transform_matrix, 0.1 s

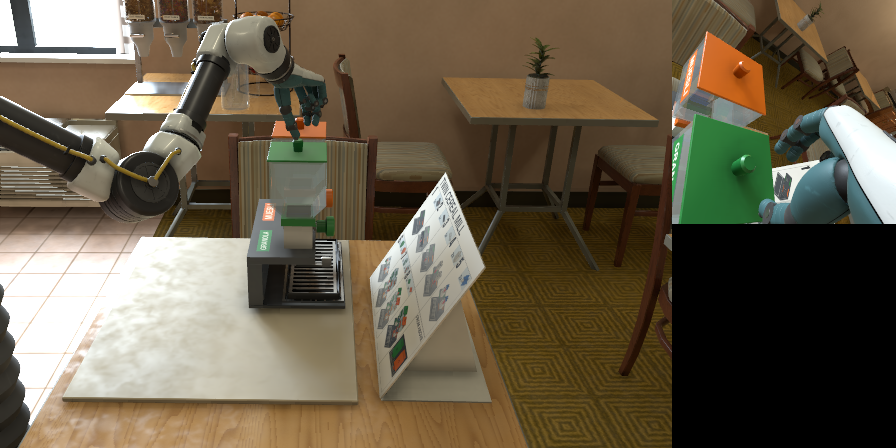R 576 -459 1151, 15 -18 -97, 99 -3 16, 47, tips 15 16 124, 23 78 125, 6 78 126, -10 41 66, -21 39 59. Base. Camera -535 -1000 1516, 84 35 -42, 40 -92 2
matrix: 0.058 0.987 0.150 0.576 0.983 -0.031 -0.179 -0.459 -0.172 0.158 -0.972 1.151; gripper: 0.047; thumb: 0.015 0.016 0.124; index: 0.023 0.078 0.125; middle: 0.006 0.078 0.126; ring: -0.010 0.041 0.066; little: -0.021 0.039 0.059
base: 0.000 0.000 0.000

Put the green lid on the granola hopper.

matrix: 0.007 0.987 0.159 0.554 1.000 -0.002 -0.031 -0.509 -0.030 0.159 -0.987 1.133; gripper: 0.060; thumb: 0.015 0.009 0.124; index: 0.023 0.084 0.125; middle: 0.006 0.085 0.125; ring: -0.010 0.040 0.066
